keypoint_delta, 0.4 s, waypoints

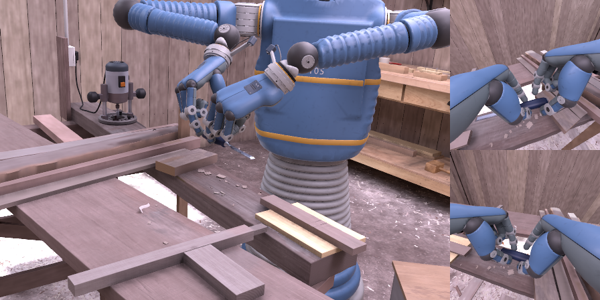R -28 366 1376, 23 91 -35, -82 -2 -57, 27, tips 26 38 198, 27 111 200, 11 70 120, -19 65 107. L 4 380 1329, -28 89 36, 81 2 58, 8, tips 26 -51 197, 29 -98 200, 11 -72 101, -19 -68 90. Camera 510, 2 30 95, 100 -5 0

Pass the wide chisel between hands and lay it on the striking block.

R504515494503500504497500498t500500499i500500500m500499500r500499500 L500500500494499496508499505t502479493i503520493m500500500r500500500
